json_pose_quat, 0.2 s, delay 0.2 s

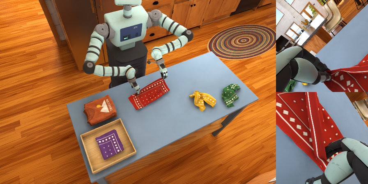R 432 -120 869, -20 -5 -98, 95 22 -21, 55, tips 13 6 105, 18 73 105, 4 73 105. L 486 99 981, 26 3 -97, -96 -12 -26, 0, tips 14 -33 105, 18 -43 106, 5 -41 106. Base. Camera 1203 -503 2098, -50 27 -82, 43 90 3
{"right": {"position": [0.432, -0.120, 0.869], "rotation": [0.065, -0.619, -0.778, 0.081], "gripper": 0.055, "thumb": [0.013, 0.006, 0.105], "index": [0.018, 0.073, 0.105], "middle": [0.004, 0.073, 0.105]}, "left": {"position": [0.486, 0.099, 0.981], "rotation": [0.098, -0.743, 0.656, -0.088], "gripper": 0.000, "thumb": [0.014, -0.033, 0.105], "index": [0.018, -0.043, 0.106], "middle": [0.005, -0.041, 0.106]}, "base": [0.000, 0.000, 0.000]}

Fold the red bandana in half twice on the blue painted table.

{"right": {"position": [0.426, -0.125, 0.870], "rotation": [0.066, -0.619, -0.778, 0.082], "thumb": [0.013, 0.005, 0.105]}, "left": {"thumb": [0.015, -0.057, 0.095], "index": [0.016, -0.027, 0.099], "middle": [0.004, -0.032, 0.102]}}
